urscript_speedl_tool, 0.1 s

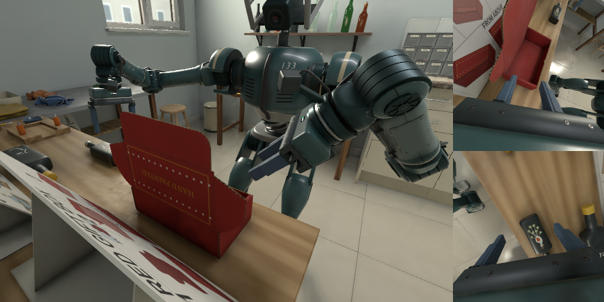R -357 258 675, -2 99 -12, -72 -10 -69, 100. L 64 196 338, -61 72 34, 38 -12 92, 47. Base. Camera 1155, 0 45 89, 100 -1 0

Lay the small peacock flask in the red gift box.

speedl(in_tool([-0.099, 0.039, 0.074, 0.24, -0.92, -0.50]), a=5) # right
rq_move(23) # right
speedl(in_tool([0.038, -0.184, -0.019, 0.08, -1.23, 0.56]), a=5) # left
rq_move(169) # left
set_base([0.000, 0.000, 0.00])
